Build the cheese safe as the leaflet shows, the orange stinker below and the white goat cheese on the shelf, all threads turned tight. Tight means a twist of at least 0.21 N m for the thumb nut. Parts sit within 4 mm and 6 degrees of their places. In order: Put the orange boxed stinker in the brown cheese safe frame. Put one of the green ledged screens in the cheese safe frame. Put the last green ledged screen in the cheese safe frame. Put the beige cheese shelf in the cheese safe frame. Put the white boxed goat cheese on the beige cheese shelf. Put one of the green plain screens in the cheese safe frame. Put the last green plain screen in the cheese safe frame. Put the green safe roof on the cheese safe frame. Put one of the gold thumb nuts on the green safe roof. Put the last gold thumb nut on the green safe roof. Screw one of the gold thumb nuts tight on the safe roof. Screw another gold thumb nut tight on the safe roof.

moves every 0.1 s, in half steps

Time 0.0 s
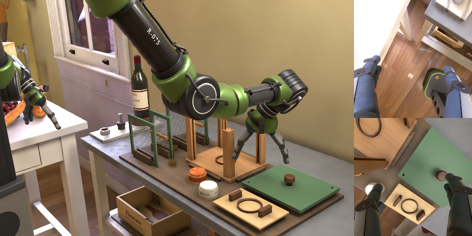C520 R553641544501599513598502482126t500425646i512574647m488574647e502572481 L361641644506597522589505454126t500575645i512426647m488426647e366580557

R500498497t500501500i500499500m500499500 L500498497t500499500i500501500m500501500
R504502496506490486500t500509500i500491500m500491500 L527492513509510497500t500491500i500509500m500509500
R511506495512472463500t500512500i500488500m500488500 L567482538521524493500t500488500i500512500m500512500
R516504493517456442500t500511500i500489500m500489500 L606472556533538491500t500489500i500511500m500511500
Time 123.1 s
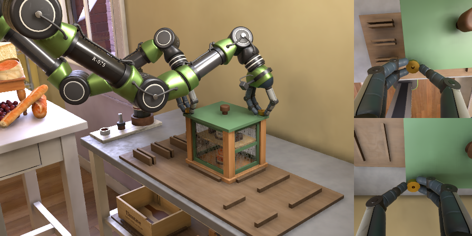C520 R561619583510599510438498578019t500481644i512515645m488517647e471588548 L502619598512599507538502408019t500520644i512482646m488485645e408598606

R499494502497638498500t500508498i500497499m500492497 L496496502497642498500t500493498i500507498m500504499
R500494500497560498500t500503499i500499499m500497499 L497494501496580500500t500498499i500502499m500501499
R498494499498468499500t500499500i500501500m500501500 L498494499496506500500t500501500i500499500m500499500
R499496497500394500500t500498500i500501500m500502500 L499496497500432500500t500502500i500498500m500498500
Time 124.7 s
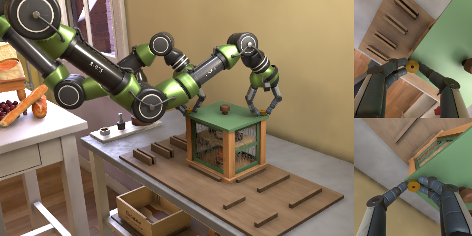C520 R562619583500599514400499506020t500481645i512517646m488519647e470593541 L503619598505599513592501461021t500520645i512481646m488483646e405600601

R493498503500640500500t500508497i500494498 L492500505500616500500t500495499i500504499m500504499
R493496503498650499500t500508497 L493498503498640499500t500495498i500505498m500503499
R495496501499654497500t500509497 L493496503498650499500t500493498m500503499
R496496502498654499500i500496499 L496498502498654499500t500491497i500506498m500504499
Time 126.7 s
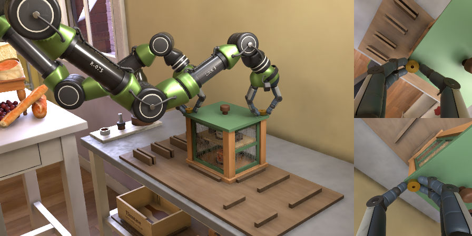C520 R562619583500599514400499506021t500480645i512518645m488519646e470593541 L503619598505599513592500461021t500520645i512481647m488483646e405600601

R492496502500638500500m500497499 L492498505500616500500t500488495i500509496m500508497
R495496501498650499500t500507497i500496499m500496499 L493498503500640500500t500491497i500508497m500506498
R495496501498654499500t500510497i500495499m500495499 L495496504498650499500t500490496i500508497
R496496502497654498500i500494498m500493498 L495496504498654499500t500490497
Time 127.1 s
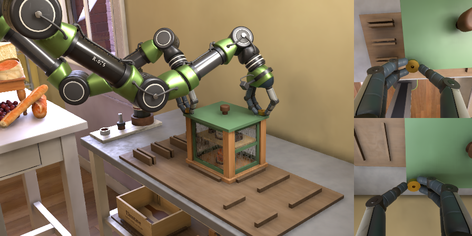C520 R561619583510599510438498578019t500481644i512516645m488519646e471588548 L502619598512599507539502408018t500519644i512481646m488485645e407598606

R495496501497644498500t500507498i500496499m500495499 L498496503497646498500t500493498i500507498m500503499
R497494501496590500500t500502499i500501500m500498499 L499496502496600500500t500498500i500503500m500501500
R500496500496528500500t500498500i500504501m500499500 L500496500496544500500t500502501i500501500m500497501
R501496498497480501500t500497500i500505500m500501499 L501496498497502501500t500504500i500500499m500495501
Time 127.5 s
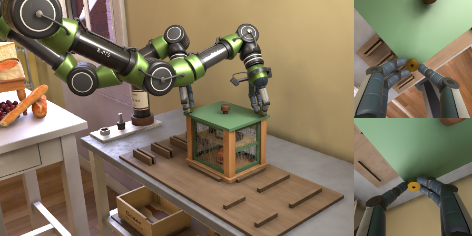C520 R561619583514599503479500598022t500480644i512517645m488520646e477579554 L502619598514599499489500401019t500519644i512479647m488488644e414592610

R499496497500460500500i500503500 L502496497500484500500t500504500m500494501
R497496498500454500500t500499500i500502500 L500498496500478500500
R497498498500452500500m500501500 L499498497500474500500i500499500m500498500
R496498500500450500500 L497498498500466500500t500499500
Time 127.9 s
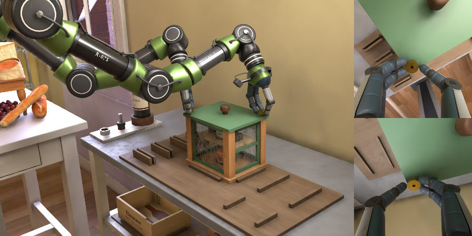C520 R561619583512599506455500589025t500479644i512520645m488521646e474583552 L502619598514599500502500400025t500522644i512479646m488481645e413593609

R496498500500450500500 L497498501500458500500
R497498501500450500500 L496500500500452500500
R498498499501450498500i500502500m500501500 L496498500500450500500
R498498499501450498500t500499501i500502501m500501501 L497498498500450500500
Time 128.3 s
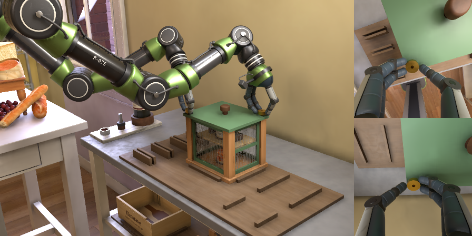C520 R561619583510599509431500572025t500478644i512520645m488521646e472587549 L502619598513599504529500404024t500521644i512479646m488481645e410596608

R498498499501444498500 L498498499500444500500
R498498499500418500500t500498501i500502501m500501501 L498498499501418498500t500501500m500498500
R498498499500386500500t500502501i500497501m500497501 L500498500501386498500t500499501i500502501m500501501
R500498500500362500500t500501500i500499500m500499500 L498500499501364498500t500498501i500503501
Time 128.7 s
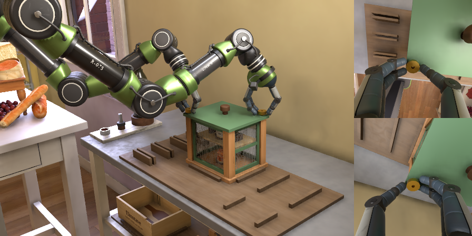C520 R561619583503599513405499530027t500478646i512521647m488521647e470592545 L502619598508599510571501430025t500522645i512479646m488481646e406599605

R501496498501368498500t500506499i500496499m500495499 L501498498501364498500t500502501m500502501
R500498500502444497500t500510496i500493497m500492497 L500498500499422497500t500499500i500500499m500499500
R497498501502534497500t500513495i500491497m500490497 L499498502499496497500t500495498i500502499m500502499
R493498503501606498500t500511496 L493498503501570498500t500488496i500508497m500507498
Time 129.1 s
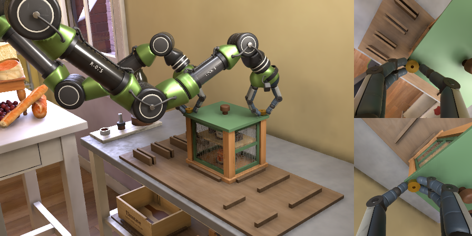C520 R562619583500599514400499506019t500482644i512516645m488519646e470593541 L503619598505599512592500461022t500520645i512480646m488482646e405600601

R491496504500638500500i500494499m500490497 L491498504501616498500t500487495i500511497m500509497
R492496505500652500500t500510497i500495499 L492496502500642500500t500490497i500508498m500507498
R495494504499650497500 L495496501498646499500t500488496i500508498
R498494503498624496500i500499500m500489497 L499496502497622498500i500510497m500503499
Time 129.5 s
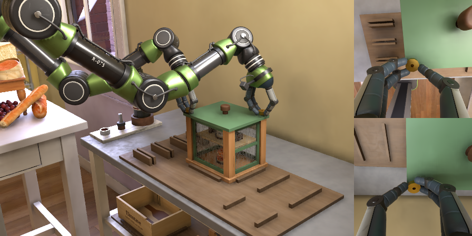C520 R561619582510599510436498577016t500483644i512511644m488520647e471589548 L502619598512599507540502409016t500517644i512479647m488488644e407598606

R500494504497592498500t500510497m500487496 L499498502497592498500i500512496m500501500
R501496503497568498500 L499498502496568500500t500492498i500514496
R498500499500476500500 L500500500500476500500
L500500500502456501500i500513496m500498501
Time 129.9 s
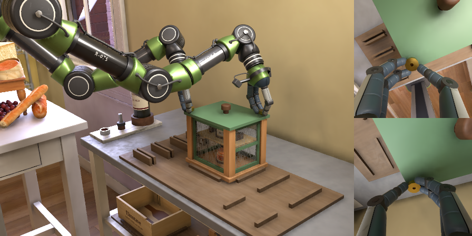C520 R561619583512599507453499588017t500482644i512512644m488520647e474583552 L502619598513599504521501402015t500516644i512479647m488490644e411594609

R497500498 Lt500492497i500515495
Rm500488496 L500500500
Li500513496m500499501
Rt500508497i500499500m500489496 Lt500494498i500510497m500498501
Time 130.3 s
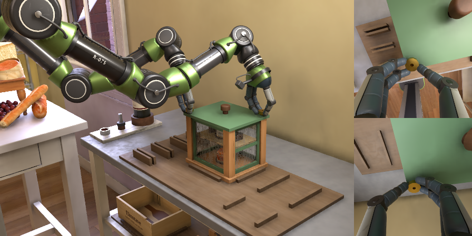C520 R561619583511599509444499583017t500483644i512513645m488520647e472586550 L502619598513599506532502405015t500516644i512479647m488488644e409596607

Rt500507498m500490497 L498500503t500495498m500497501
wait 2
L499500502m500499501
Rt500507498 Lt500495498i500509497
R499500502500502500500t500503499i500499500m500495499 L499498502500502500500t500498499i500504499
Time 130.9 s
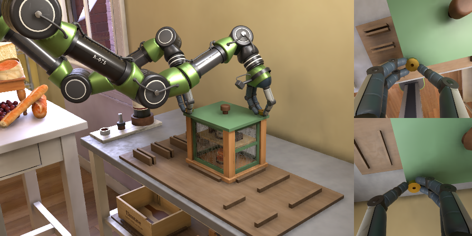C520 R561619582511599509444499583018t500482645i512513645m488520647e472586550 L501619598513599506532502405017t500517644i512479647m488486646e409597607

R499500502500506500500t500499500i500501500m500501500 L502498501500506500500t500501500i500499500m500500499
R501500503498476503500t500498500i500502500m500502500 L505498503498478499500t500502500i500498500m500498499
R506500506493430507500t500497500i500504500m500503500 L510498504497438498500t500503500i500497500m500497500
R506498506491388506500t500497500i500504500m500504500 L508498502498400496500i500496500m500496500
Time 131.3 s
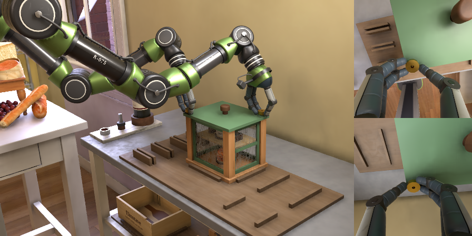C520 R561619583508599509434499575023t500479645i512516645m488522647e472587550 L502619598512599507542501409023t500521644i512478647m488483645e408597607

R504496505493366503500m500502500 L506496501499382497500t500501500i500498500
R500498500498360499500i500501500 L501498498499378497500
R500496500499360497500 L502496497501378498500
R501496498502392497500 L500498496501404498500
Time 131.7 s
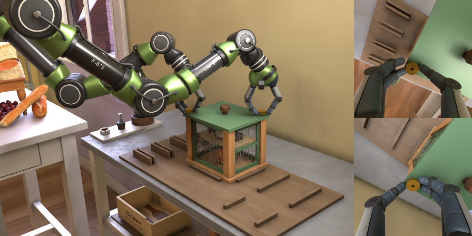C520 R562620584499600508400498507027t500477645i512519645m488524647e471591544 L503619599506599512590500456027t500521644i512475647m488480646e405600602

R501496498502436497500 L499496497502442497500
Lm500503499
R497498501501492498500
R496498502i500497500 Lm500504499
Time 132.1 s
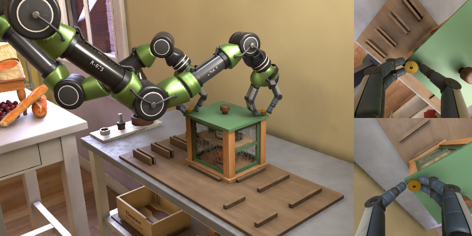C520 R562619583498600508402500479028t500477645i512520645m488524647e471592542 L504619598503599514598499480027t500521644i512475647m488480645e405599600

Ri500497499 L497500501
L497500501500502500500t500498501i500506500m500498501
Ri500497499 L497500501500506500500m500497501
L497498501499514502500t500497501i500506500
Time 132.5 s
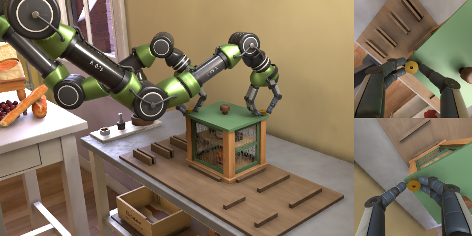C520 R562619583498600508402500479027t500477645i512519645m488524647e471592541 L503619598504599514598499479024t500520645i512479647m488479646e405599600

Ri500497499 L495500501499534502500t500500499i500501499m500501500
L493500500499560502500t500496498i500504498m500505499
L490500501499596502500t500494497i500505497m500507498
L492498502499624502500i500505498m500505499
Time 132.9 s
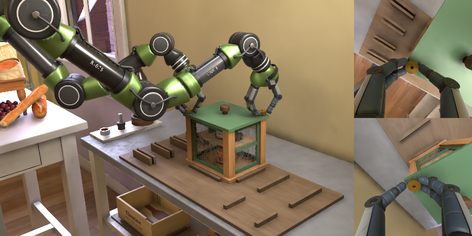C520 R562619583498600508402500479027t500477645i512519645m488524647e471592541 L503619598506599513587501451021t500519644i512481646m488481646e405600602

L493498503497642501500t500494498m500504499
Ri500496499 L495498501497650501500t500492498i500505499
L495496504497652498500t500491497i500506498m500503499
L496496502496632500500t500494498i500504499m500502499
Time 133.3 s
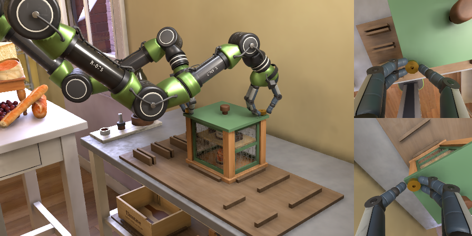C520 R562619583498600508402500479027t500477645i512519645m488524647e471592541 L502619598513599505524502403020t500519644i512481646m488483645e410595608

L496496502496566500500t500499500i500501500m500501500
L500496500497490501500t500502500i500499500m500499500
L498498499500420500500t500503500i500498500m500498500
L498498499502378501500
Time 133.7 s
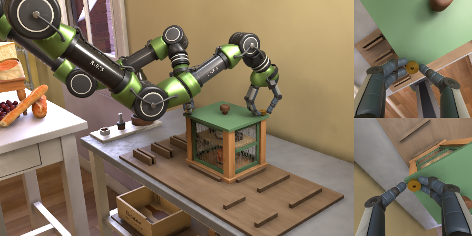C520 R562619584498600508402500479027t500477645i512519645m488524647e471592541 L503619598513599502510501401023t500520644i512480646m488481645e412594609

L498498499500356500500
Ri500496499 L499498497501350498500t500502501i500500501m500498501
L501498498499348497500t500497500i500503500m500501501
L501498498500370496500t500492498i500507498m500505499
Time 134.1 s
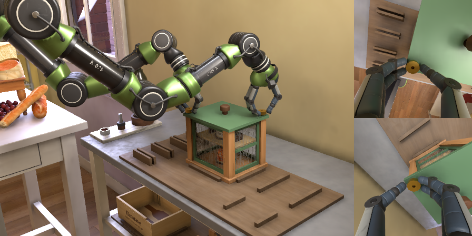C520 R562619583498600508402500479027t500477645i512519645m488524647e471592541 L503619598506599511580502441025t500522645i512480646m488479646e406599603

L501498498500436496500t500488496i500509497m500509498
L497498501502512497500
Ri500495498 L495498501501582498500t500490497i500509498m500508498
L493498503500622500500m500507498
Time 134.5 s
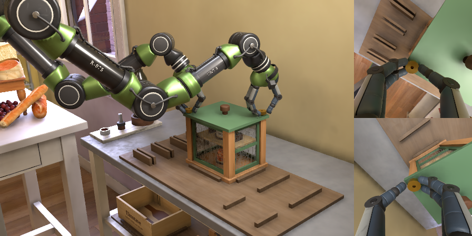C520 R562619583498600508402500479027t500477645i512519645m488524647e471592541 L503619598506599512588501452019t500518644i512482646m488483645e405600602

L493498503500644500500
L496498502498642499500i500509497m500504499
L498496503497616498500
L500496504497586498500i500511496m500500501
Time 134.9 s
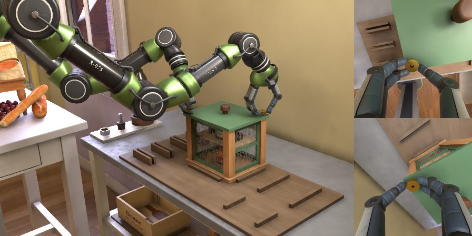C520 R562619583498600509402500479026t500477645i512516644m488524647e471592541 L502619598513599505530501405016t500517644i512479647m488487644e409596608

L500500500500480500500t500491497i500515495
Ri500499500 L501502498502454501500
Lm500501500
hold
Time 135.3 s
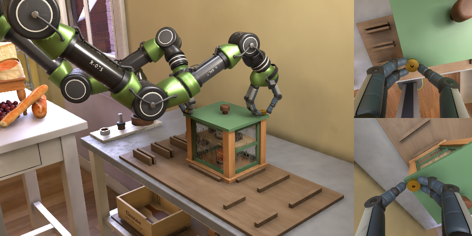C520 R562619583498600508402500479027t500477645i512518645m488524647e471592541 L502619597512599507537502407017t500517644i512480647m488485646e409597607

Ri500498500 L501498503i500513495m500504498
L499500502500500500500t500492498i500511497
hold
hold
Lt500492497i500513495m500503499
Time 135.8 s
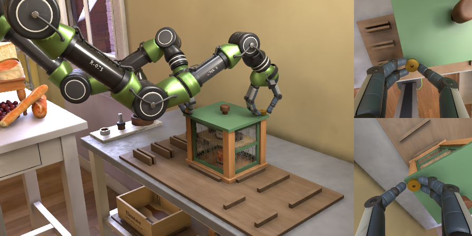C520 R562619583498600508402500479027t500477645i512518645m488524647e471592541 L502619597511599507538502407017t500517644i512480647m488485645e409597607

hold
Ri500498499 L498498503500502500500t500496499i500507498m500502500
L501498503500504500500t500499500i500501500m500501500
L502498504497488501500t500501500i500498500m500499500
L507498507495454504500t500503500i500497500m500497500
